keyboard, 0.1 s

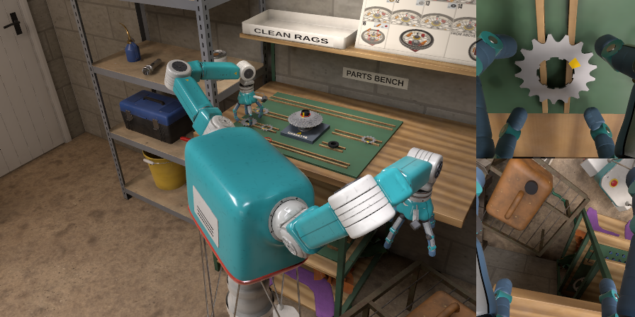R 377 821 850, 0 100 0, -44 0 90, 126, tips 0 -73 123, 72 0 123, 0 72 123, -72 0 123. L -23 921 1721, 0 100 0, 15 0 -99, 82, tips 0 48 123, 47 0 123, 0 -48 123, -47 0 123. Base. Camera 1824, -4 55 83, 100 7 0

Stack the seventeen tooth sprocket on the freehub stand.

L> f6
